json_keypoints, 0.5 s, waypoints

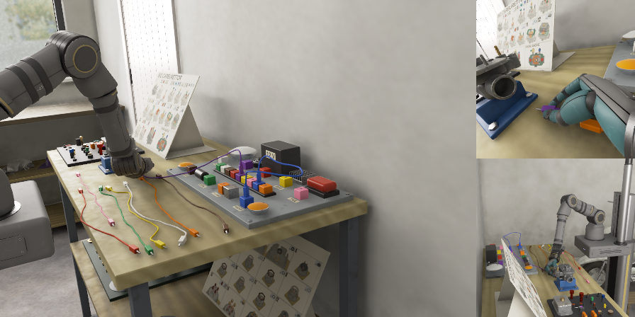R 453 365 10, -20 84 -50, 97 23 0, 0, tips 14 30 105, 13 49 106, 6 37 55. Base. Camera 139 -911 378, 45 85 -26, 88 -48 -6
{"arm": {"points": [476.4, 264.1, 69.8, 442.7, 362.9, 9.8, 462.4, 367.5, 9.8], "thumb": [13.7, 30.3, 104.7], "index": [13.1, 49.4, 105.5], "middle": [5.8, 37.0, 55.4]}, "base": [0.0, 0.0, 0.000]}

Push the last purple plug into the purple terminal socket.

{"arm": {"points": [486.7, 260.7, 201.9, 454.2, 348.6, 126.3, 473.4, 353.9, 126.8], "thumb": [12.7, 37.3, 101.6], "index": [14.2, 41.4, 102.5], "middle": [5.7, 36.9, 55.2]}, "base": [0.0, 0.2, 0.000]}
